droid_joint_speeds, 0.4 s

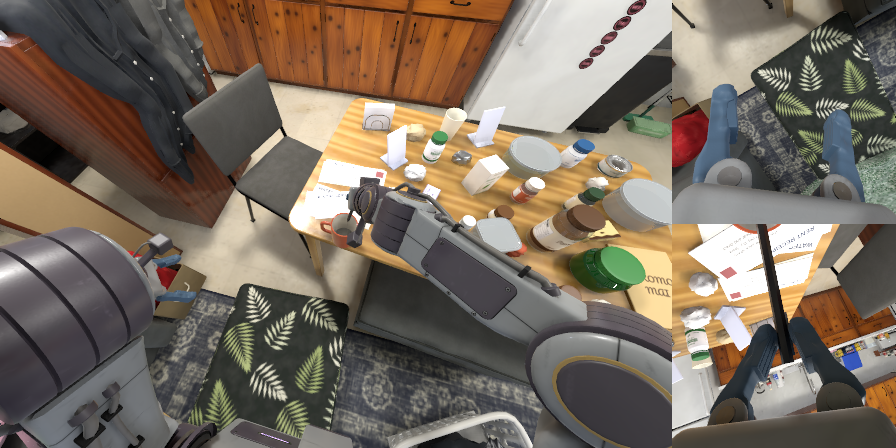R joints 129 -3 51 79 34 -10 -9, 531 38 233, 59 30 -75, -26 95 17, 9. L joints 144 -13 -82 141 -70 -25 99, 258 351 215, 35 -13 -93, -68 -72 -15, 72. Torso joints 453. Base. Camera 222 15 672, 45 11 -89, 24 -97 0

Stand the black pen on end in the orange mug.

[-0.31, -0.02, -0.14, 0.08, -0.19, 0.37, -0.01, 1.00, 0.00, 0.00, 0.00, 0.00, 0.00, 0.00, 0.00, 0.00, 0.000, 0.000, 0.000, 0.000]
